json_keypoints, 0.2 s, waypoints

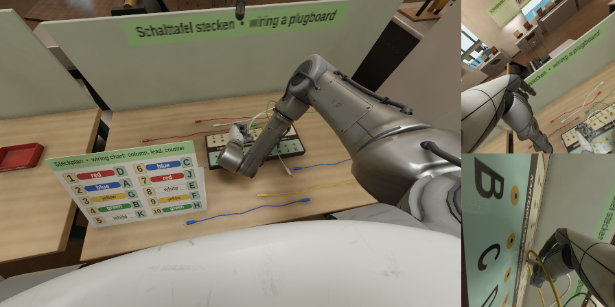R 586 -185 862, 35 -82 -46, 93 36 7, 0, tips 18 40 122, 19 62 123, 7 48 68, -11 47 60. L 553 -105 1361, 0 0 -100, -100 0 0, 73, tips 9 10 133, 16 -112 134, 6 -47 80, -11 -44 71. Base. Head -10 59. Camera 122 -13 1497, 50 -9 -86, -18 -98 0
{"right": {"points": [543.8, -87.0, 917.3, 576.2, -188.8, 861.7, 594.9, -181.7, 863.1], "thumb": [18.0, 39.9, 121.6], "index": [18.9, 62.3, 123.1], "middle": [7.0, 48.2, 68.0], "ring": [-10.7, 46.8, 60.5]}, "left": {"points": [552.9, -105.4, 1480.5, 505.9, -105.2, 1360.6, 599.4, -105.1, 1360.4], "thumb": [8.7, 10.1, 133.0], "index": [16.4, -112.2, 134.0], "middle": [6.5, -46.9, 80.3], "ring": [-10.5, -43.6, 71.3]}, "base": [0.0, 0.0, 0.000], "head": [-0.181, 1.030]}

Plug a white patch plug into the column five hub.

{"right": {"points": [543.8, -87.2, 915.4, 576.2, -189.0, 859.7, 594.8, -181.9, 861.2], "thumb": [17.0, 36.9, 120.6], "index": [18.9, 64.3, 122.1], "middle": [7.0, 46.2, 76.0], "ring": [-10.7, 43.8, 67.5]}, "left": {"points": [553.1, -105.5, 1480.4, 505.9, -105.3, 1360.5, 599.7, -105.2, 1360.3], "thumb": [8.8, 9.9, 133.1], "index": [16.3, -112.5, 134.8], "middle": [6.6, -47.5, 80.6], "ring": [-10.4, -43.1, 71.8]}, "base": [0.0, 0.1, 0.000]}
